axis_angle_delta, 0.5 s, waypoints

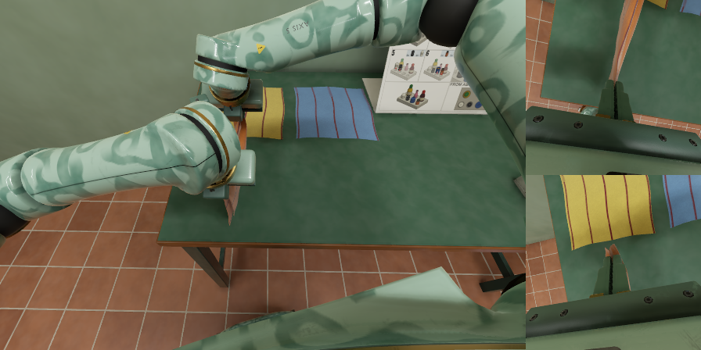R 569 -74 960, 48 -14 -87, -27 -96 0, 2. L 398 -17 960, 41 -12 -90, -28 -96 1, 2. Base. Head -15 56. Camera 149 -18 1326, 54 -14 -83, -26 -97 0

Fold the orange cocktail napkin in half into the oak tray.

right position: 0.0 0.0 0.0; gripper: 0.1
left position: 0.0 0.0 0.0; gripper: 0.0
